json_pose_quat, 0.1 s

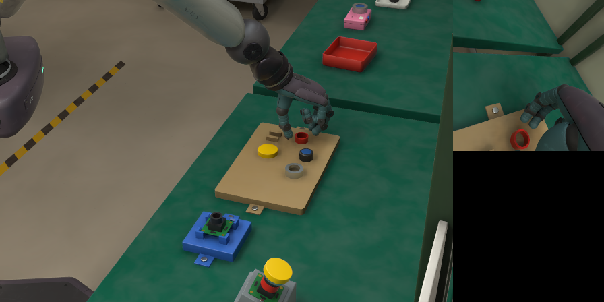R 650 -33 837, 0 0 -100, 96 29 0, 36, tips 15 21 124, 24 72 125, 7 72 125, -10 40 66, -21 39 59. Camera 471 -1248 1577, 2 84 -54, 100 -5 -3
{"arm": {"position": [0.650, -0.033, 0.837], "rotation": [0.001, -0.597, -0.802, -0.001], "gripper": 0.036, "thumb": [0.015, 0.021, 0.124], "index": [0.024, 0.072, 0.125], "middle": [0.007, 0.072, 0.125], "ring": [-0.010, 0.040, 0.066], "little": [-0.021, 0.039, 0.059]}}

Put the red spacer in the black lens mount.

{"arm": {"position": [0.650, -0.033, 0.830], "gripper": 0.037, "little": [-0.022, 0.039, 0.060]}}
